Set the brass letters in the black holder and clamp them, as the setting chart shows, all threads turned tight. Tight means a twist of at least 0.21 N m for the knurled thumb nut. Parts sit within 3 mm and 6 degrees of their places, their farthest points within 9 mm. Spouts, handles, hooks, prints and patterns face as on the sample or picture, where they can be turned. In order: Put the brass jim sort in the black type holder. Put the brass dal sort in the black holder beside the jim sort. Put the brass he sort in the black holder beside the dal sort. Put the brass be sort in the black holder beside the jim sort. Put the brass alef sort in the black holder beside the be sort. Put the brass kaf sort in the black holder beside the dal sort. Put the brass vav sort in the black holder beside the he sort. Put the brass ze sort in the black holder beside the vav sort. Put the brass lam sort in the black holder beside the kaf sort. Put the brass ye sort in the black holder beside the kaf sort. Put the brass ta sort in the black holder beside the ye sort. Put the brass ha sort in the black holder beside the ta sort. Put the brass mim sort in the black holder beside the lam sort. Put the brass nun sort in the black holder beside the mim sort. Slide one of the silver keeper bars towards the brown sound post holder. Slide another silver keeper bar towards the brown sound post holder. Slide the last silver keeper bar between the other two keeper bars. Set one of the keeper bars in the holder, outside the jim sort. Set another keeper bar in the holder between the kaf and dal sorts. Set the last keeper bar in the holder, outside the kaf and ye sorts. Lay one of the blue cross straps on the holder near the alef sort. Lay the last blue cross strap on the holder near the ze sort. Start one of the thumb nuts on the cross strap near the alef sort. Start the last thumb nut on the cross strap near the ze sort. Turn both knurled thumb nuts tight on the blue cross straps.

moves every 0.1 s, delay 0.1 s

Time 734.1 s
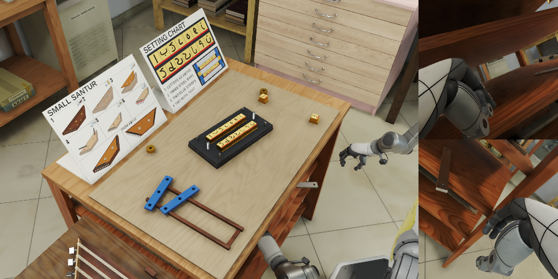C545 R657838548492600504414491550041t514523634i526579635m507580635r489543571e742727546 L546841458482570569552566446000t522452587i519449634m507453581r489457572e614834337

L466500491502493497500
L467499490502493497500
L467499490502492498500
L466499491502492498500
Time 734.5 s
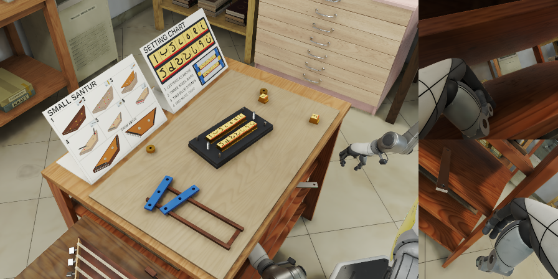C545 R657838548492600504414491550041t514523634i526579635m507580635r489543571e742727546 L531842454479569569560565454000t522452587i519449634m507453581r489457572e610834341

L467499491502493498500
L467500490502493498500
L467500490502492498500
L467500491503492498500
